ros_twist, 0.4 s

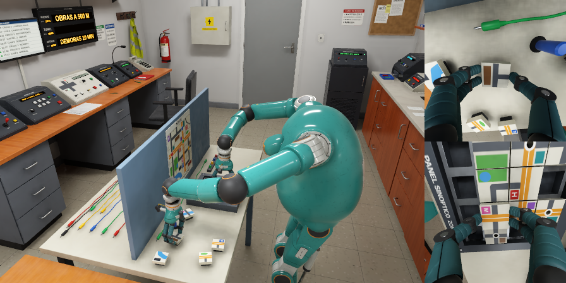R 390 -27 50, 2 1 -100, 100 0 2, 44, tips 0 -31 145, 12 30 146, -12 30 146. L 496 370 34, 0 2 -100, -21 -98 -2, 46, tips 0 32 146, 12 -31 147, -12 -31 147. Base. Camera 85 1243 910, 25 -87 -43, -96 -27 -1

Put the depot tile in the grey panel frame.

right_twist: {linear: {x: 0.000, y: 0.000, z: 0.000}, angular: {x: 0.00, y: 0.00, z: 0.00}}
right_gripper: {position: 0.029}
right_thumb: {thumb_x: 0.000, thumb_y: -0.007, thumb_z: 0.004}
right_index: {index_x: 0.000, index_y: 0.007, index_z: 0.002}
right_middle: {middle_x: 0.000, middle_y: 0.004, middle_z: 0.003}
left_twist: {linear: {x: -0.001, y: 0.000, z: 0.006}, angular: {x: 0.00, y: 0.00, z: 0.00}}
left_gripper: {position: 0.029}
left_thumb: {thumb_x: 0.000, thumb_y: -0.027, thumb_z: -0.010}
left_index: {index_x: 0.000, index_y: 0.024, index_z: -0.005}
left_middle: {middle_x: 0.000, middle_y: 0.021, middle_z: -0.006}
cmd_vel: {linear: {x: 0.000, y: 0.000}, angular: {z: 0.000}}
